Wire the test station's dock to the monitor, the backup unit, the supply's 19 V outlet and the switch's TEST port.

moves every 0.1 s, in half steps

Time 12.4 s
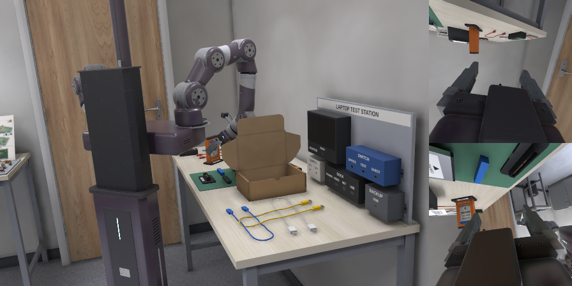C513 R492601669440565547438499422094e528495641 L409595708570530565434492575094e344520698

R499498498 L499498498
R499494498 L500494497
R500484497e500486500 L500484497e500486500
R500472497e503472500 L499470498e500472500
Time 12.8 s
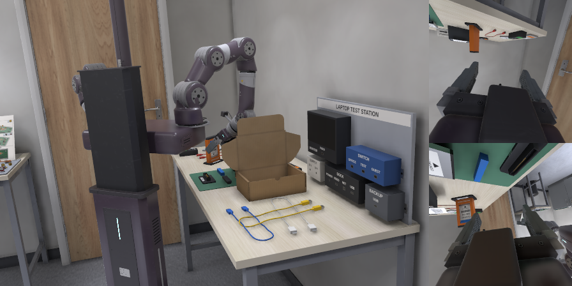C513 R492599669440565547438499422094e527494640 L409593708570530565434492575094e344519698

R500458497e500460500 L499458498e500460500
R499448498e496450498 L500448497e502450499
R499444498e496446498 L500444497e502446499
R500448497e499450498 L499448498e500450500
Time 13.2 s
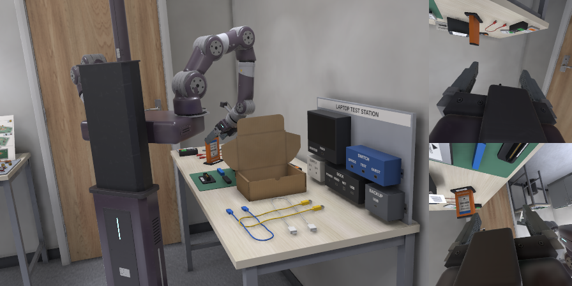C513 R492588669440565547438499422094e527484640 L409582708570530565434492575094e345508698

R502454499e500456500 L500454500e500456500
R500458500e501460502 L500458500e500460500
R499456498e500458500 L500456497e500458500
R500458497e500458500 L500456497e500458500
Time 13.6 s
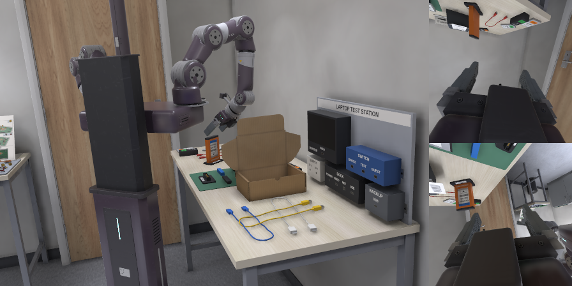C513 R492579669440565547438499422094e527474640 L409573708570530565434492575094e345499698

R500460497e500460500 L499458498e500460500
R499460498e501462502 L499460498e500462500
R499458498e500460500 L500458497e500462500
R500462497e501464502 L500462497e500464500
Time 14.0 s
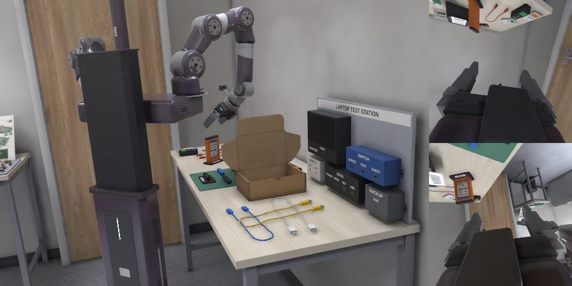C513 R492571669440565547438499422094e527465640 L409564708570530565434492575094e344490698

R502472499e505474504 L499472498e498474501
Re505488504 Le498490501
R499496498
L502498499
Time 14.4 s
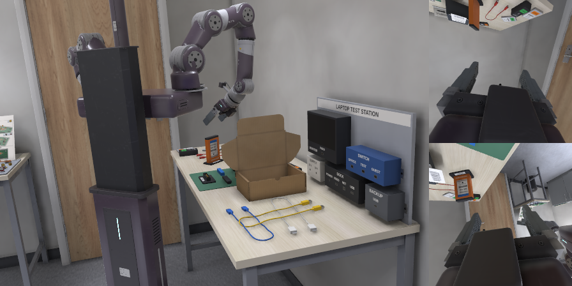C513 R492568669440565547438499422094e528462641 L409562708570530565434492575094e344487698

hold
hold
R489502488497488500500 L503498498501504502500
R474508479493476500500 L507500500502506503500
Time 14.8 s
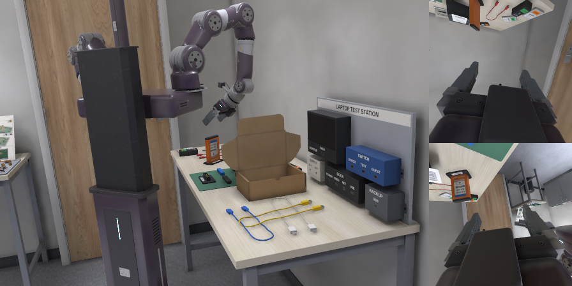C513 R491569667437565542442498418094e527462641 L410562708571530564435491576094e345487699

R464514472489466498500 L512500503503510508500
R457518470486458498500 L514502505504512509500
R455520467484450495500 L516502505506514508500
R457522463485444494500 L519502506507516510500
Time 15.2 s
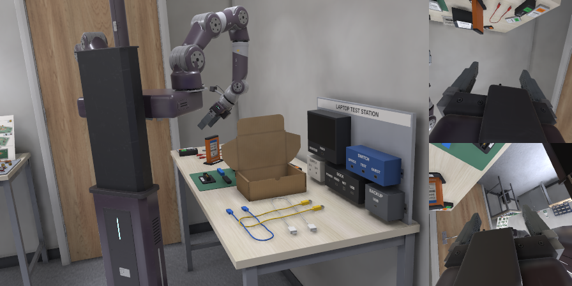C513 R483573662430570518466490406094e522464650 L413562709574532559442486580094e350484703

R465524461486442491500 L519502506508518511500
R477524462487444490500 L521502504510518510500
R485522461492446489500 L522504506511520512500
R493520455493446488500 L523504508512522513500
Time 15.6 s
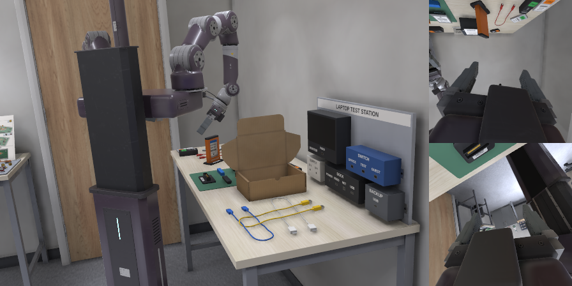C513 R477578654436575483506483402094e513466660 L417563711579535551455475586094e358481707

R502520456496446488500 L524506509512524513500
R507520462498448487500 L527508510514526515500
R512522469500448487500 L527508512516528515500
R515522476502448489500 L526508511516530515500
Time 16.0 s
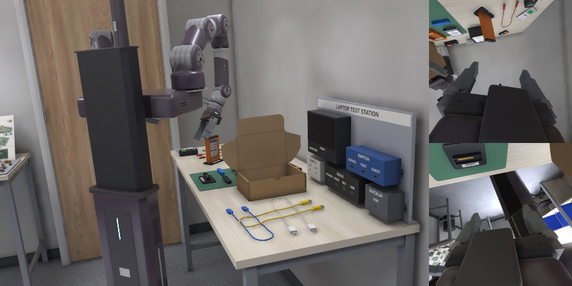C513 R478583646455579460541479411094e504468667 L423565714583539539475462589094e368477710

R515522484504450489500 L526510511518532517500
R516520491507452490500 L523512508519534516500
R513520498510452493500 L517512500522536516500
R510520503511452494500 L510514487523538518500
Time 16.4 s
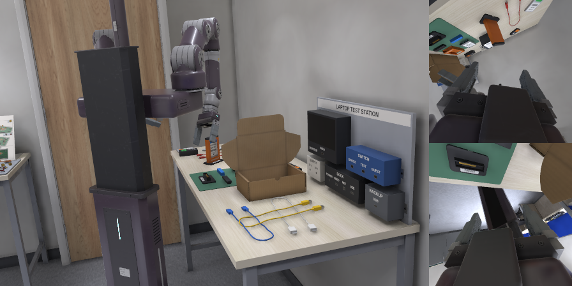C513 R482588645479584451572479434094e495470671 L429568716586545522507447584094e375474712

R504520509512454496500 L502514476523540518500
R500520513512456499500 L493516470523540518500
R493516518514458502500 L486518468523542518500
R491512522515458506500 L482518469525544516500
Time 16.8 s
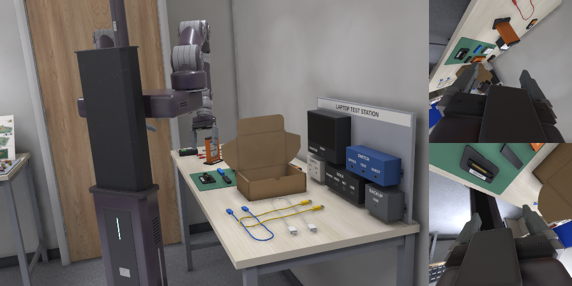C513 R481592649495589455590484459094e485472674 L427573710584554505538436567094e377472712

R488510524514460509500 L474518472525544516500
R486510525516460511500 L471518474525544516500
R486510525515460514500 L470518477525544514500
R485508524512458513500 L474516479524546512500
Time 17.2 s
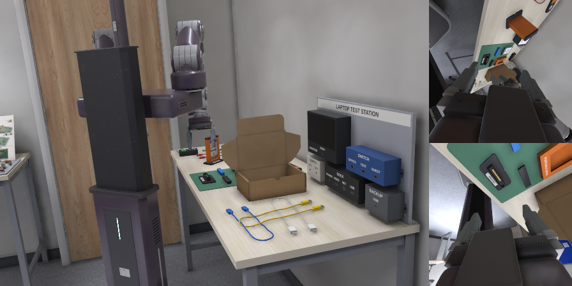C513 R478595655500593463599495487094e479472674 L420577706576564490562431537094e375471712

R484508522514458512500 L488512477524546509500
R481508522514456512500 L502510476524546505500
R480506520514456512500 L512506473523546500500
R479506518513456510500 L515506474522546499500
